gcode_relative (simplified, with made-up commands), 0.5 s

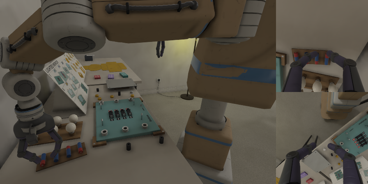R 341 -224 290, 0 0 -100, 0 100 0, 29, tips 0 -23 146, 0 23 147. L 445 491 66, 0 0 -100, 50 87 0, 22, tips 0 20 146, 0 -19 147. Base. Camera 42 652 425, 42 -82 -39, -89 -46 1

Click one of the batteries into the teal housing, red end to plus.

T1 G91 G1 X-0.3 Y-0.3 Z0.1
T2 G91 G1 X-0.3 Y-0.5 Z0.5 A0.0 B0.0 C0.0 S22.5
M100 (base) -1.3 42.2 -6.2
